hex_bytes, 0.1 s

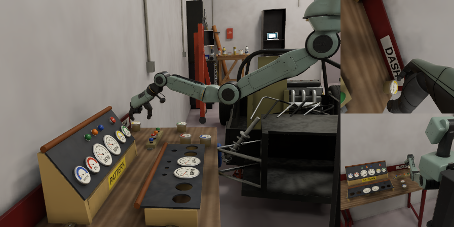R -178 368 1532, -5 86 50, -99 1 -12, 42, tips 19 14 149, 20 98 150, 8 52 90, -13 49 79. Base. Camera 450, -1 23 97, 100 5 0

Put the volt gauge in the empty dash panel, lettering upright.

7CE83F830800800800A25800800800800800800800800800800800800800800800
